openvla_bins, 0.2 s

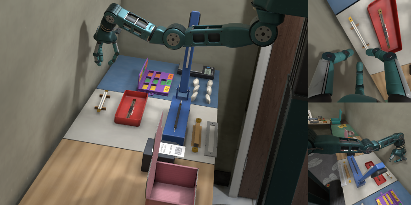R -219 -180 2070, -11 90 42, 44 42 -79, 38, tips 0 -27 152, 24 14 152, -23 14 153. Base. Camera 938, 11 -90 -42

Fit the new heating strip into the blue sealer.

126 142 135 128 128 128 65 128 128 128 128 128 128 128 128 128 128 128 128
